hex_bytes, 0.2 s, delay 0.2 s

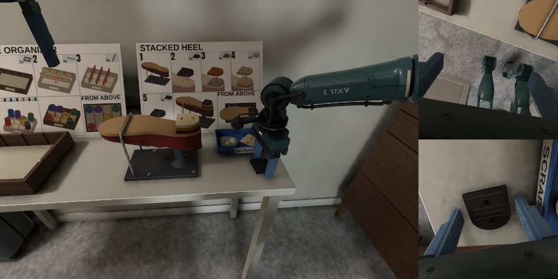R 151 390 400, 0 100 -1, -22 1 98, 68. L -309 86 313, 0 100 0, 98 0 19, 110. Base. Camera 404, 0 61 79, 100 0 0

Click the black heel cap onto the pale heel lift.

7FF8008058008008009A3800800800800800800000800800800
